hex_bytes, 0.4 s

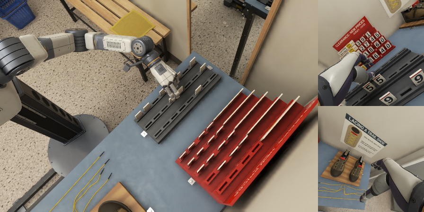R -479 484 -64, 0 100 0, 56 0 -83, 96, tips 15 -12 123, 21 106 124, 4 106 125, -13 107 122, -28 104 102. L -69 888 402, 25 91 -34, -54 42 73, 19, tips 16 -43 123, 21 -79 127, 4 -75 125, -9 -33 67, -20 -33 62. Base. Camera 990, -12 92 36, 99 13 0

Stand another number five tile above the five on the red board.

8008008008008008000008008008008008008008008008008008008008008008007ED94296280C7FB800CE6800800800800800800800800800800800800800800800800800800
